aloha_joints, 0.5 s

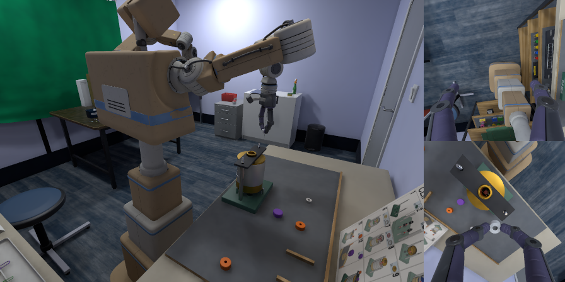R joints 144 67 -133 130 -84 19 96, 277 -408 303, 1 1 -100, 64 77 1, 16, tips 0 -15 145, 0 17 146. L joints 128 10 -120 90 -68 38 -102, 410 148 353, 0 0 -100, 0 -100 0, 126, tips 0 75 146, 0 -74 147. Torso joints 605. Base. Camera -484 -771 590, 70 60 -38, 64 -76 0
[2.243, 0.170, -2.090, 1.570, -1.185, 0.655, -1.788, 1.00, 0.000, 0.075, 0.146, 0.000, -0.074, 0.147, 2.522, 1.167, -2.324, 2.265, -1.461, 0.340, 1.678, 0.13, 0.000, -0.015, 0.145, 0.000, 0.017, 0.146, 0.605, 0.000, 0.000, 0.000]

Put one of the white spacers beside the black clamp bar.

[2.243, 0.168, -2.090, 1.568, -1.185, 0.656, -1.787, 1.00, 0.000, 0.075, 0.146, 0.000, -0.074, 0.147, 2.411, 1.046, -2.316, 2.248, -1.334, 0.303, 1.781, 0.01, 0.000, -0.005, 0.142, 0.000, 0.002, 0.140, 0.605, 0.000, 0.000, 0.000]
